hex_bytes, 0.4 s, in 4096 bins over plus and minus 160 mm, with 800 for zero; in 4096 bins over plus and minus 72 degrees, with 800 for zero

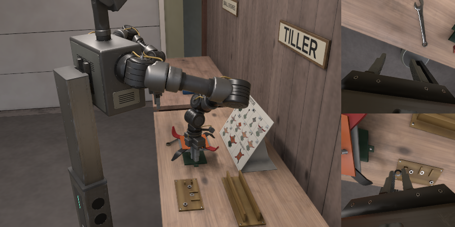R 81 861 1357, 0 100 0, 51 0 -86, 19. L -111 787 1839, 0 100 0, 22 0 -98, 64. Base. Camera 1808, -2 42 91, 100 4 0

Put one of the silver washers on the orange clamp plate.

ADF4546D17FF80567ADEB8008008008008008006A4800800800
